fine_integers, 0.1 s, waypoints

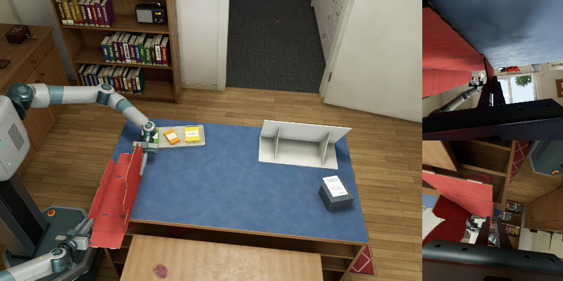R 486 -195 54, 2 91 -42, -100 -1 -6, 16. L 645 104 55, 0 -96 -28, 100 1 -4, 4. Base. Camera 1116 -956 1429, -7 69 -72, 99 11 1
48570,-19451,5375,-15515,14726,9170,1556,64462,10364,5455,13925,14516,-10869,395,0,0,0

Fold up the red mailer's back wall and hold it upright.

46366,-22340,5042,-14904,14067,9747,1556,64492,10404,5456,13970,14577,-10875,592,3,34,-2
